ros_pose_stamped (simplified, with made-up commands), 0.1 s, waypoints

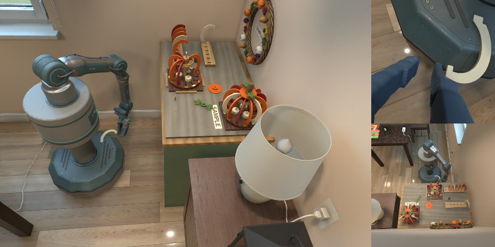R 232 183 206, -28 -40 -87, -82 57 0, 27. Base. Camera 562 -988 1755, 10 63 -77, 99 -8 6
pose: {position: {x: 0.2316, y: 0.1829, z: 0.2062}, orientation: {x: 0.447, y: -0.858, z: 0.116, w: 0.225}}
gripper: {position: 0.0270}
base: {forward: 0.0000, left: 0.0000, turn_left: 0.000}

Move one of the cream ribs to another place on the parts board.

pose: {position: {x: 0.2255, y: 0.1823, z: 0.2075}, orientation: {x: 0.448, y: -0.857, z: 0.117, w: 0.225}}
base: {forward: -0.0008, left: 0.0000, turn_left: 0.000}
